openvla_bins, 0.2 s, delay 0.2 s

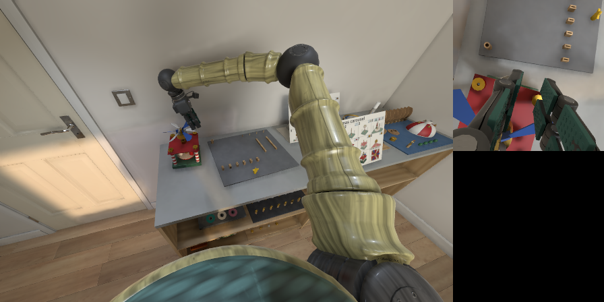R -164 -141 784, 32 65 69, 19 66 -72, 26. Base. Head -21 42. Camera 1488, 0 -74 -68

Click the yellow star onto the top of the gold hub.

162 145 127 126 120 131 59 128 128 128 128 128
